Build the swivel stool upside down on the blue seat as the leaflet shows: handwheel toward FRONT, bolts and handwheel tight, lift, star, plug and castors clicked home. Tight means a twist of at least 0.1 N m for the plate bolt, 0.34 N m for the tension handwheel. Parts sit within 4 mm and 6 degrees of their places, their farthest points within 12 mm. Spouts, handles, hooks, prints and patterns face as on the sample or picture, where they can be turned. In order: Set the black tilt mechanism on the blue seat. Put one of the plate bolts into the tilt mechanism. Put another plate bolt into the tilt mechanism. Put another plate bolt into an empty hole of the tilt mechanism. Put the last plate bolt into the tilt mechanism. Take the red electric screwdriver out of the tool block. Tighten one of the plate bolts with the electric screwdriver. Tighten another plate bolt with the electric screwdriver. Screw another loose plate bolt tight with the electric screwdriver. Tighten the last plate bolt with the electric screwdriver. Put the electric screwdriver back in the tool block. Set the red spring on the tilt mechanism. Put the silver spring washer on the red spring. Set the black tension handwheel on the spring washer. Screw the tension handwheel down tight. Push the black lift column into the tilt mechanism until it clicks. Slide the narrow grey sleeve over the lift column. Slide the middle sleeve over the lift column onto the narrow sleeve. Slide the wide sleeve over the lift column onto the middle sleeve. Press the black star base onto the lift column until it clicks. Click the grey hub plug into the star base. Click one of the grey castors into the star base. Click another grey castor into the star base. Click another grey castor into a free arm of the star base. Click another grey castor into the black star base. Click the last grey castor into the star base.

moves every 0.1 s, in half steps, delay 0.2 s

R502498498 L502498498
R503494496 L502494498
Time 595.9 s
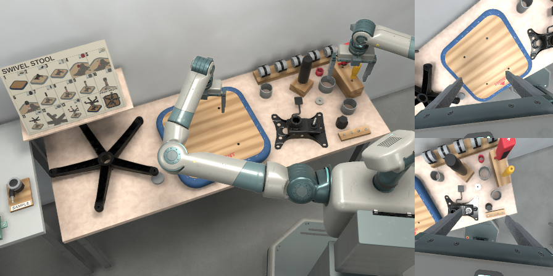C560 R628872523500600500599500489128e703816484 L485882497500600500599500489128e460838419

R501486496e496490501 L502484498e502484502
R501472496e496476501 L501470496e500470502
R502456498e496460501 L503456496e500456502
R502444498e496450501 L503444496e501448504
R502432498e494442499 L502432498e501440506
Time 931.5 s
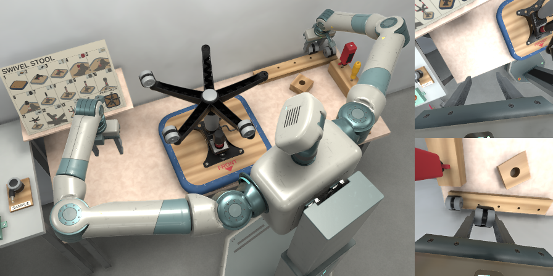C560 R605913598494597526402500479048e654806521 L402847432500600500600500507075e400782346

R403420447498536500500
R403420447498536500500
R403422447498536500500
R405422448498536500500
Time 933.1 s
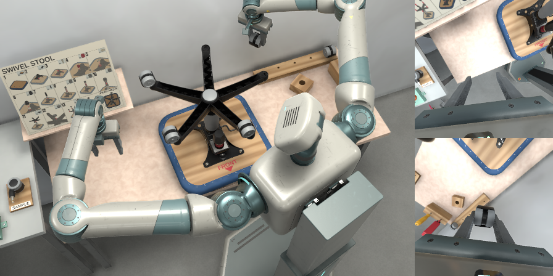C560 R536859566514597518420501560048e608779532 L401847431500600500600500507075e400782346

R395422469500534502500e378454480
R393424468500534502500e375452472
R391426468500534502500
R388438466500534502500
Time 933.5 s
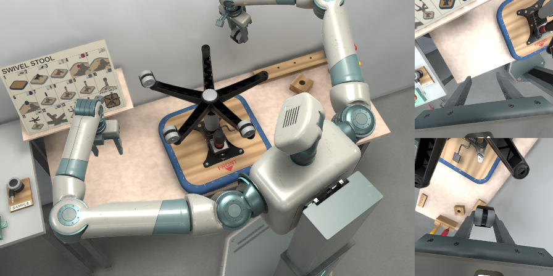C560 R517846561517598514434500575048e588772529 L401847431500600500600500507075e400782346

R387450468500534502500
R391474468500532502500
R399494471502530502500
R421512476502524502500
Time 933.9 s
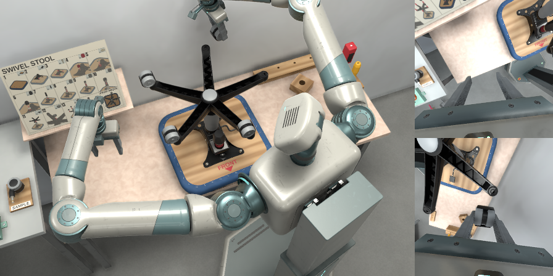C560 R497837556519598510451501587048e566769522 L401847431500600500600500507075e400782346

R444520482502518502500
R471520490
R491514495500506502500
R500508498
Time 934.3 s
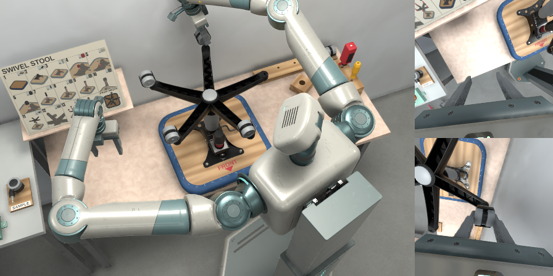C560 R485840552519598508462500593048e553772517 L401847431500600500600500507075e400782346

hold
R502498498500500500500
hold
R504498499
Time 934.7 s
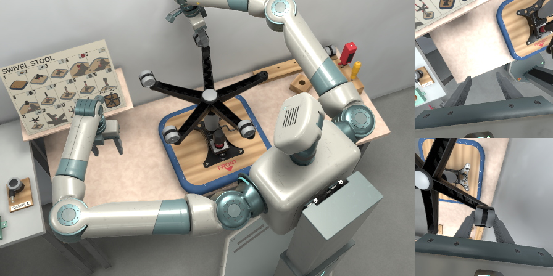C560 R485841552519598507463500593048e553773517 L401847431500600500600500507075e400782346

hold
hold
hold
hold
R506498499
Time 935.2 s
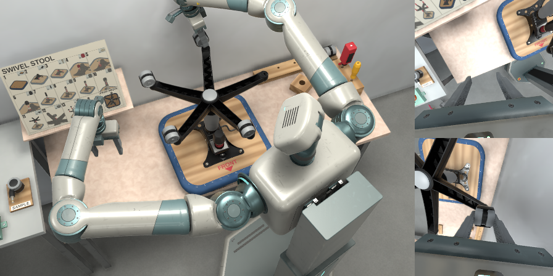C560 R485841552519598507463500593048e552773517 L401847431500600500600500507075e400782346

R508498499
hold
hold
hold
hold
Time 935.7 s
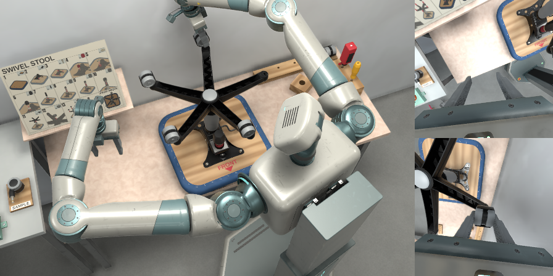C560 R485841552519598507463500593048e553773517 L401847431500600500600500507075e400782346

hold
R504500499
R504504499
R504508499
R502518500
R502526500
R504532499
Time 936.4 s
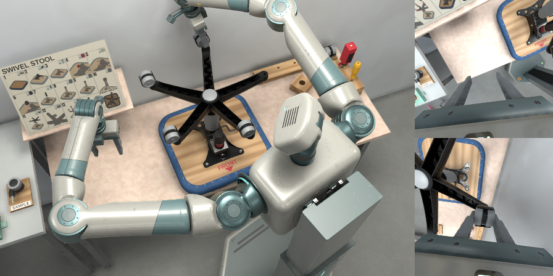C560 R485843552519598507463500593048e553774518 L401847431500600500600500507075e400782346

R506536499
R506536499
R504536499
R504540499
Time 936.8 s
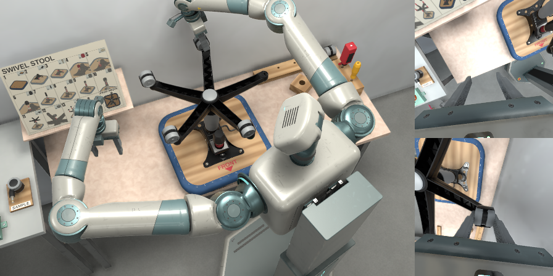C560 R485848552519598508463500593048e553776518 L401847431500600500600500507075e400782346

R504546499
hold
hold
R506544499
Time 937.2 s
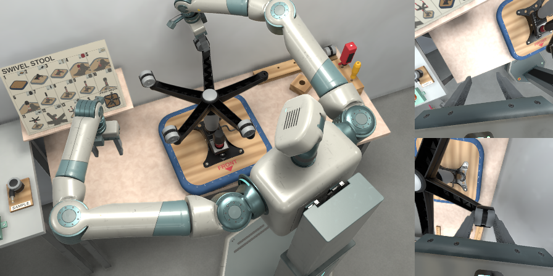C560 R485848552519598509463499593048e552777518 L402847431500600500600500507075e400781346

hold
hold
R506532499
R506520499
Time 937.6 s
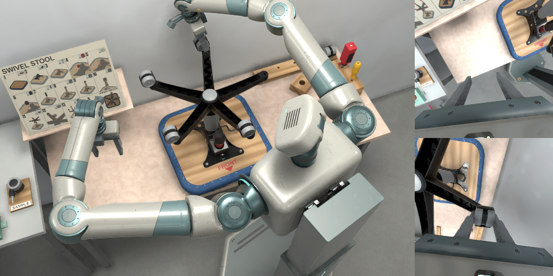C560 R485848552519598508463499593048e552778518 L401847431500600500600500507075e400782346

R506506499
R506496499
R506494499
hold
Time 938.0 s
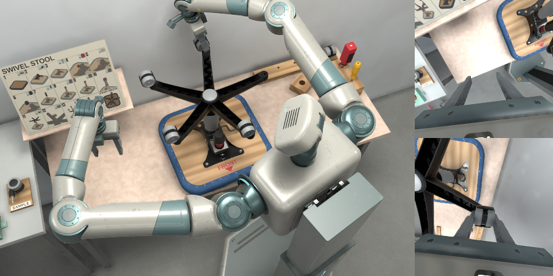C560 R485848552519598508463499593048e553777518 L401847431500600500600500507075e400782346

hold
hold
hold
R506496499498498500516
R506498499
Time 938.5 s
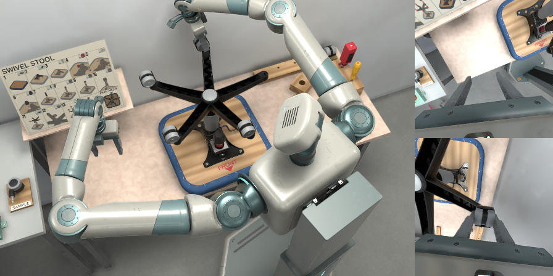C560 R485848552519598508463499593048e553777518 L401847431500600500600500507075e400782346

R506492499
R505484497
R503468496500500500500
R502450498
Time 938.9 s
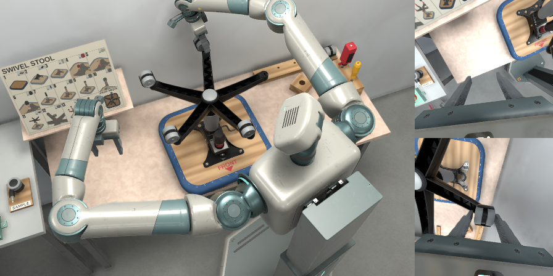C560 R486848552519598508463500593064e554776518 L401847431500600500600500507075e400782346

R504436499
R510428501
R526432504500496500500
R545446511500490500500
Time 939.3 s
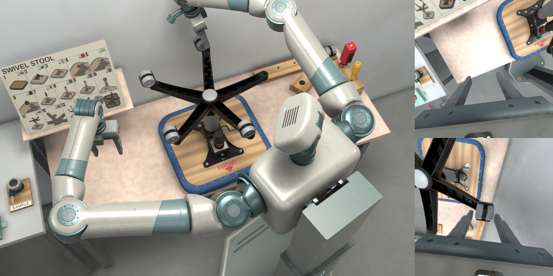C560 R485839552519598508463500593064e553772517 L401847431500600500600500507075e400782346

R572470519500482500500
R594496524500476498500
R611522530500472498500
R615544531500470498500e612506538
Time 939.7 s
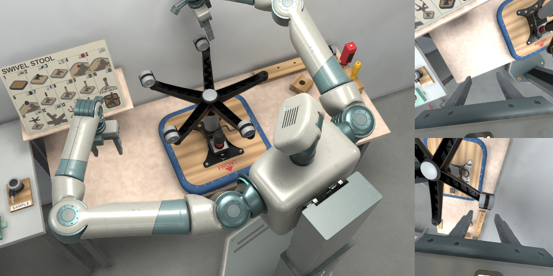C560 R493831554519598509456500590064e564767520 L401847431500600500600500507075e400782346

R617558531500470500500
R615564529500470500500
R615566529500470500500
R615568529500468498500
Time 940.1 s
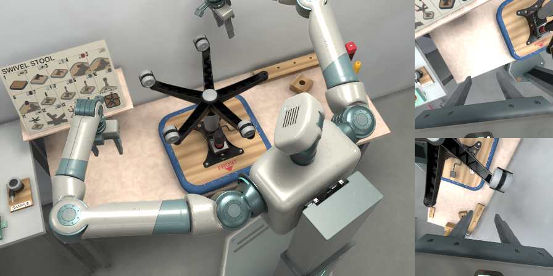C560 R512839560517598513441499581064e586768527 L401847431500600500600500507075e400782346

R615568529500468498500
R615568529500468498500
R615568529500470500500
R615566531500470500500
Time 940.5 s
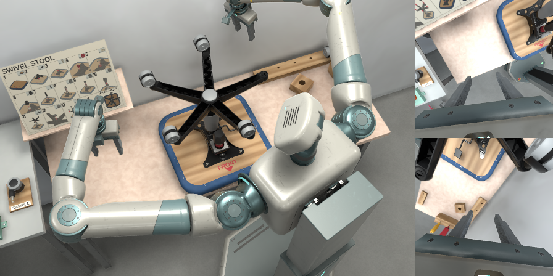C560 R532851565515597517426500568064e606774530 L401847431500600500600500507075e400782346

R615566531500468500500e602538495
R613566531500468498500
R612568534500468498500
R610566538502470500500
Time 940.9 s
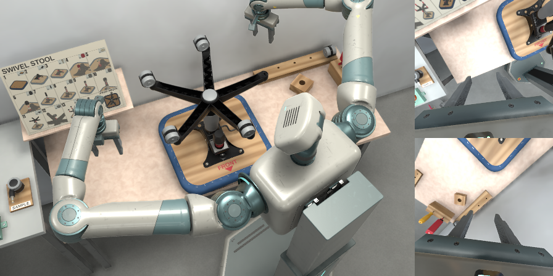C560 R552863571512597520415500553064e625781530 L401847431500600500600500507075e400782346

R609568542502470500500
R607566546502468500500
R606566548502468498500e566538479
R604566547502468498500e560534478
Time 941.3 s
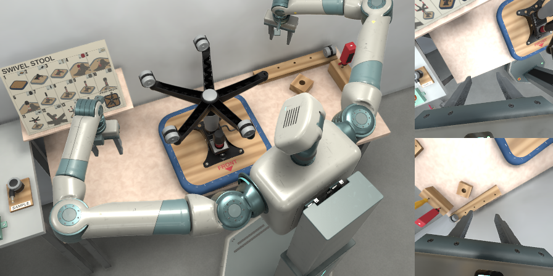C560 R571875578508597522407500536064e641789526 L401847431500600500600500507075e400782346

R604566547502468500500e556534478
R604566549502470500500
R606566550502470500500
R606566548502468500500
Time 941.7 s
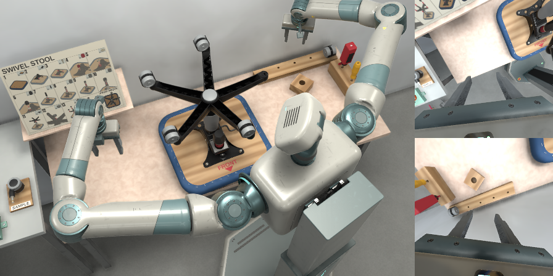C560 R588887587504597524401500517064e652795522 L401847432500600500600500507075e400782346

R604566547502468500500
R604564547502468500500
R604564549502468500500
R602564549504468501500e505530497
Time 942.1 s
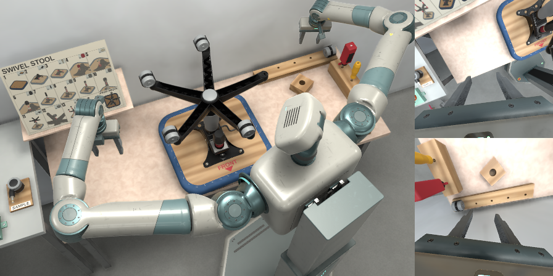C560 R607899596499597524400500498064e659802519 L402847432500600500600500507075e400782346

R600564547504470501500
R595562544504472499500
R580556536502476498500
R558548529502480498500
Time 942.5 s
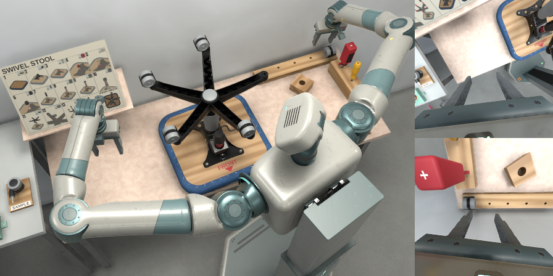C560 R624910604494597525402499480064e659808518 L402847432500600500600500507075e400782346

R536534517
R519520509502494500500
hold
hold
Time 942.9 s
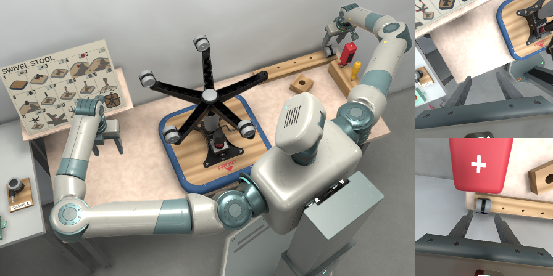C560 R634919609492597524405500469064e656814519 L402847432500600500600500507075e400782346

hold
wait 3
R497496495
R495496495
hold
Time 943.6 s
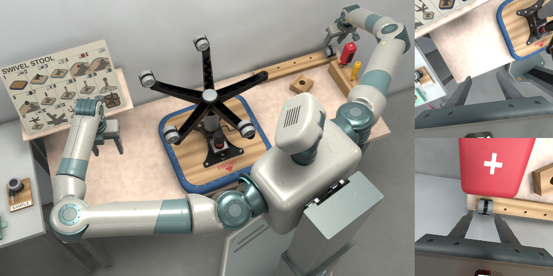C560 R635920610492597525405500469064e656814519 L402847432500600500600500507075e400782346

hold
hold
R498504498
R498512498
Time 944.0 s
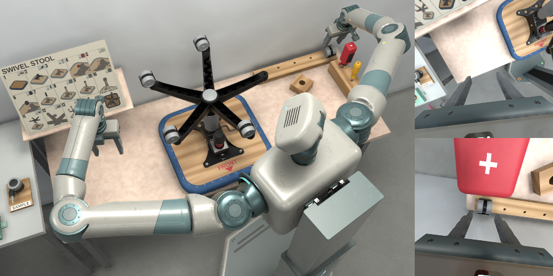C560 R634920610492597525405500469064e657814519 L402847432500600500600500507075e400782346

R498534498
R498552500502498498500
R498566502
R498566502
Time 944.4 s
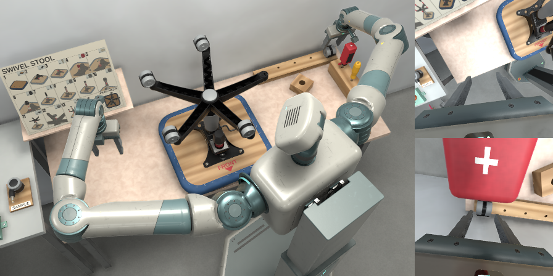C560 R634925610492597525405500469064e654817520 L402847432500600500600500507075e400782346

R500550500500500500500
R500530500
hold
hold
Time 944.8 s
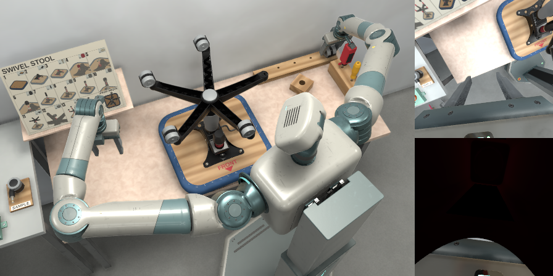C560 R634935610492597525405500468064e649824522 L402847432500600500600500507075e400782346

hold
R500496498500500500460
R500498498500500500460
R498498498500500500460
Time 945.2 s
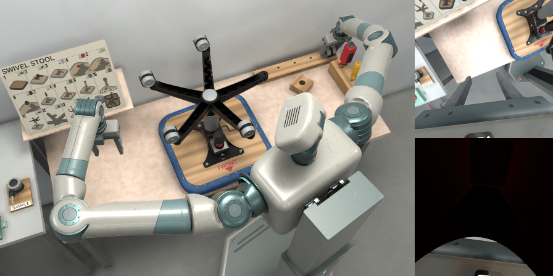C560 R634935610492597525405500468049e649824522 L402847432500600500600500507075e400782346

R498498498502500500490
R498498498502500500490
R500498498500500500490
hold
hold
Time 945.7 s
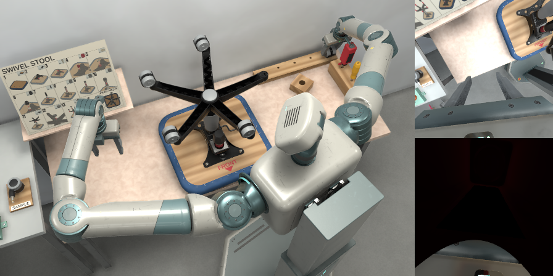C560 R634935610492596525405500468049e649824522 L402847432500600500600500507075e400782346

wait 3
R501492496
R501486496
R501472496
R501460496
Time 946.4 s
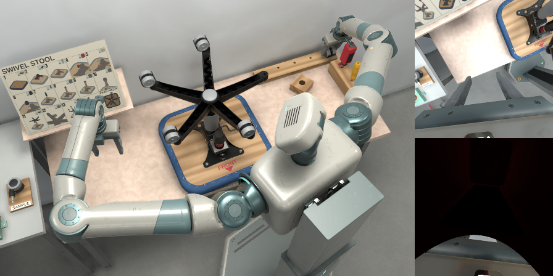C560 R634935610492597525405500468049e649824522 L402847432500600500600500507075e400782346

R501448494
R501440492
R494434487500504500500
R486430482500508500500e527448492
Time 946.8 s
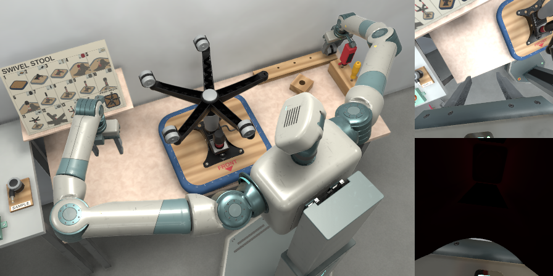C560 R634929610492597525405500468049e653818521 L402847432500600500600500507075e400782346

R472428468500514500500
R459424452498520500500
R442420437498528500500
R432418427498534500500
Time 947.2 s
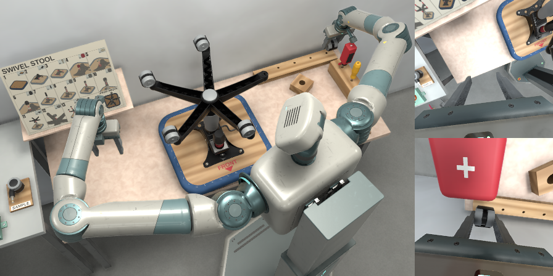C560 R631917606494596526404501473049e660809518 L402847432500600500600500507075e400782346

R424420422498538502500
R423420420498538502500
R421420420498538502500
R421420418496538499500
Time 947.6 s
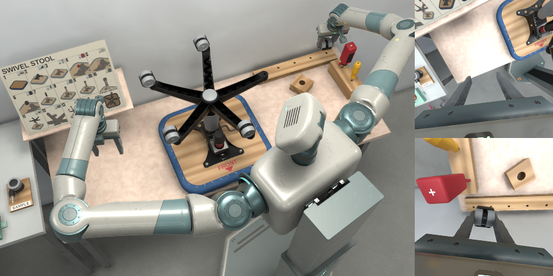C560 R619903594499597526400500493049e666802514 L402847432500600500600500507075e400782346

R421422418496538499500e487470508
R421422418496538499500e478470515
R421422418496538499500e469468520
R421422418496538501500e462466523
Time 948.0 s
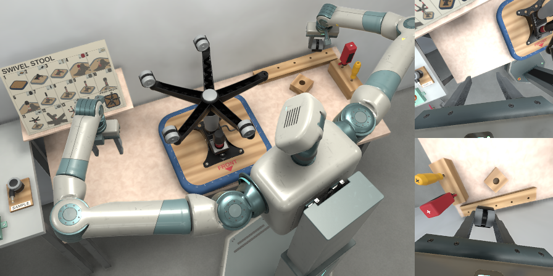C560 R605890581504597525401500516049e666798514 L402847432500600500600500507075e400782346

R421422418498538502500
R421420416498538502500
R421422416496538499500
R421422416496538499500
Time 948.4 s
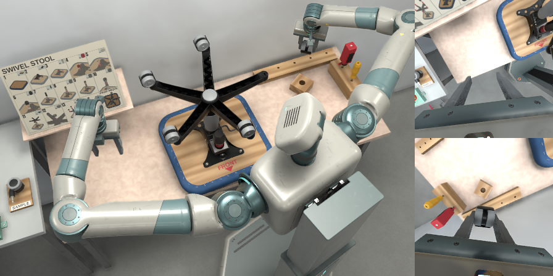C560 R590875565509597522409499541049e661792517 L402847432500600500600500507075e400782346

R419422416496538499500e427450532
R419422416496538501500e423446529
R419422416496538501500e419444527
R419422416496538501500e414442524
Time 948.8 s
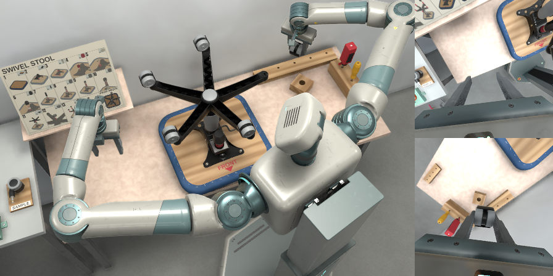C560 R578863553513597519419500558049e650784522 L401847432500600500600500507075e400782346

R419422416498538502500
R419424416498538502500
R420430414498538502500
R418438413498538502500e402442508
